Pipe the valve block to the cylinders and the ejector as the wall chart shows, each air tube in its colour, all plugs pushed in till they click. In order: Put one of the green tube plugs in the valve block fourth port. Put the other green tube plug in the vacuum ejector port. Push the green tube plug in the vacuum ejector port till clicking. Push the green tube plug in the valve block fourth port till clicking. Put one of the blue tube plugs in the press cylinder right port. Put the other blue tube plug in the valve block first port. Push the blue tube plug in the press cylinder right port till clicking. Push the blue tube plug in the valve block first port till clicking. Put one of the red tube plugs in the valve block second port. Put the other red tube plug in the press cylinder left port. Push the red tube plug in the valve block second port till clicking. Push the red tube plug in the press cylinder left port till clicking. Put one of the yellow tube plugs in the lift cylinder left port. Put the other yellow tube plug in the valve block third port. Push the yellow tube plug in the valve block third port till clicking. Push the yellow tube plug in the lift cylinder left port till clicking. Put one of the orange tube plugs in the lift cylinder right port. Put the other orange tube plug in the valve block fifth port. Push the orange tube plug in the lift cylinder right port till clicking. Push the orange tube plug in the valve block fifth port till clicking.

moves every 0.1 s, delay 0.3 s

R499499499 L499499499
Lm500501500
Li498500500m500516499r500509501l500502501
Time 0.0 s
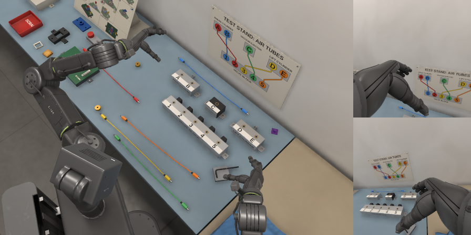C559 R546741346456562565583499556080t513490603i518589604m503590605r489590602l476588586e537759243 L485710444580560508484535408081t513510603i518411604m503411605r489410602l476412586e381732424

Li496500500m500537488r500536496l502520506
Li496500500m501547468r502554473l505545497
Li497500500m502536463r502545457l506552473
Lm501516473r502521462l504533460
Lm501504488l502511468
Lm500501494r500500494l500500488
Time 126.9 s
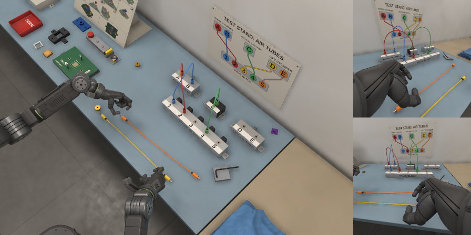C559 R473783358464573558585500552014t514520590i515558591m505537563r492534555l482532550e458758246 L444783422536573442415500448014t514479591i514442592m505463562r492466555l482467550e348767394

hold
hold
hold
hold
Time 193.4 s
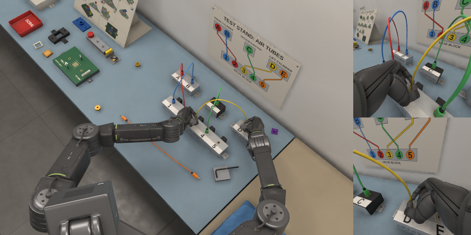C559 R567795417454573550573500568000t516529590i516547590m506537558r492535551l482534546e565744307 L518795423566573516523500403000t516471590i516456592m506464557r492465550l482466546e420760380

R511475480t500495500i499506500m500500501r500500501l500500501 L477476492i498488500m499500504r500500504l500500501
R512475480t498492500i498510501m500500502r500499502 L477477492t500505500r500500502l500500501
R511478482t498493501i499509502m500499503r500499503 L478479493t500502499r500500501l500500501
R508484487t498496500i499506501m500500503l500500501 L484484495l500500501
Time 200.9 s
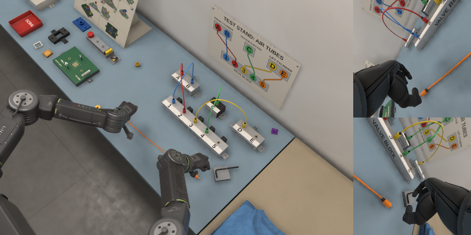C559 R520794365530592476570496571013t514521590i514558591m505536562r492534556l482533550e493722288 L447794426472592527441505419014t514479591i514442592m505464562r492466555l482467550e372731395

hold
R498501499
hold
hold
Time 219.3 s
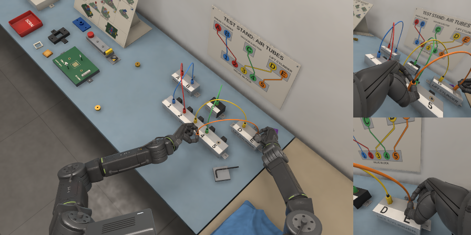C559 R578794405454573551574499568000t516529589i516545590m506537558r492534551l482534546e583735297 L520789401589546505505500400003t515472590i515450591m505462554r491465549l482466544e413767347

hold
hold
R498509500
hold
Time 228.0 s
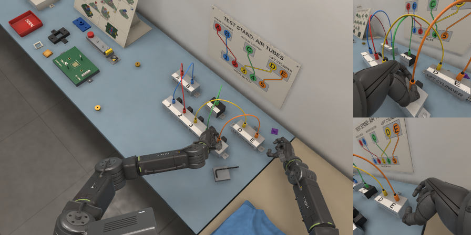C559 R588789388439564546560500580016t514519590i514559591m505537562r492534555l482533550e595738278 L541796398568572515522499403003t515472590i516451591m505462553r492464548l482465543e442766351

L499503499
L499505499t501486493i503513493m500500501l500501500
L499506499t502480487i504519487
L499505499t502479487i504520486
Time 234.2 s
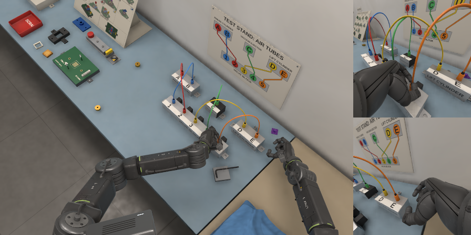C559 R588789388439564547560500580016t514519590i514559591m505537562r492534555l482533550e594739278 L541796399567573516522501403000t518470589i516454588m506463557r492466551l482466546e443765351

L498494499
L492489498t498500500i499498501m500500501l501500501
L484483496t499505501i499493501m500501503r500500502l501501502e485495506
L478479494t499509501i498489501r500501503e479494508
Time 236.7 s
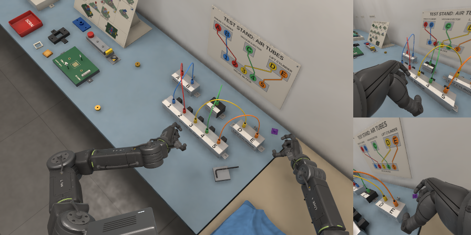C559 R591780385439564546560500580035t513507593i513572594m505537562r492534555l482533550e598733274 L504774390566573516523500403035t513493593i512428594m506463563r492466555l482467550e406756352

hold
hold
hold
hold
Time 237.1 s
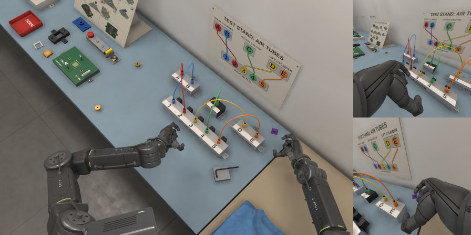C559 R592779385439564546560500580035t513507593i513572594m505537562r492534555l482533550e598732274 L503773390566573515522500403035t513493593i512428594m506463563r492466555l482467550e404755352

hold
hold
hold
hold
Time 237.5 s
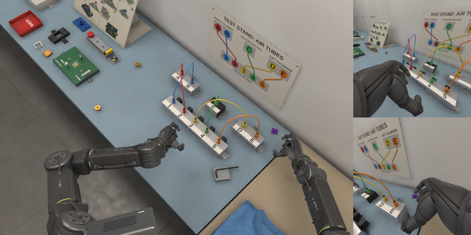C559 R592779385439564546560500580035t513507593i513572594m505537562r492534555l482533550e598732274 L503773390566573515522500403035t513493593i512428594m506463563r492466555l482467550e404755352

hold
hold
hold
hold
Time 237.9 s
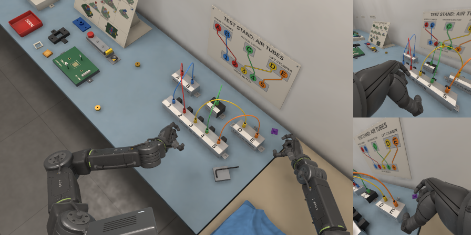C559 R592779385439564546560500580035t513507593i513572594m505537562r492534555l482533550e598732274 L503773390566573515522500403035t513493593i512428594m506463563r492466555l482467550e404755352

done
